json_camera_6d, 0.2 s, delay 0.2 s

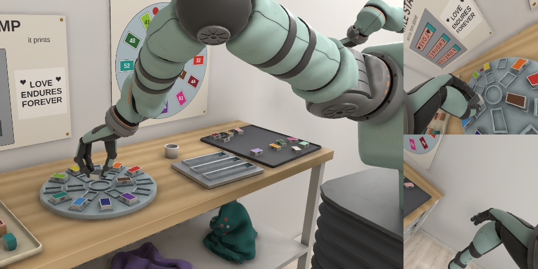R 424 -203 1301, -5 95 31, -54 -29 79, 81, tips 13 -10 103, 18 89 104, 3 90 105. L -210 74 821, -9 94 32, 97 15 -17, 14, tips 12 -26 104, 17 -52 105, 3 -53 105. Base. Camera 1199, 5 -95 -31
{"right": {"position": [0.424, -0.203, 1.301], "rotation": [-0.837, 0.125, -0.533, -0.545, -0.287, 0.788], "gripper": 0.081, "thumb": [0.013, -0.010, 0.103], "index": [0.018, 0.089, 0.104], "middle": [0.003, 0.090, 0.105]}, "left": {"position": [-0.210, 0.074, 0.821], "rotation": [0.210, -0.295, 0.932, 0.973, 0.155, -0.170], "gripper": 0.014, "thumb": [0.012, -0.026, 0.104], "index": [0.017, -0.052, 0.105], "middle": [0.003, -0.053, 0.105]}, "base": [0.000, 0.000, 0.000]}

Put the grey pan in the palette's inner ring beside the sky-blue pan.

{"right": {"position": [0.424, -0.203, 1.301], "rotation": [-0.837, 0.124, -0.533, -0.545, -0.286, 0.788], "gripper": 0.081, "thumb": [0.013, -0.010, 0.103], "index": [0.018, 0.089, 0.104], "middle": [0.003, 0.090, 0.105]}, "left": {"position": [-0.226, 0.096, 0.813], "rotation": [0.186, -0.298, 0.936, 0.978, 0.152, -0.146], "gripper": 0.000, "thumb": [0.014, -0.042, 0.098], "index": [0.018, -0.042, 0.102], "middle": [0.003, -0.048, 0.103]}, "base": [0.000, 0.000, 0.000]}
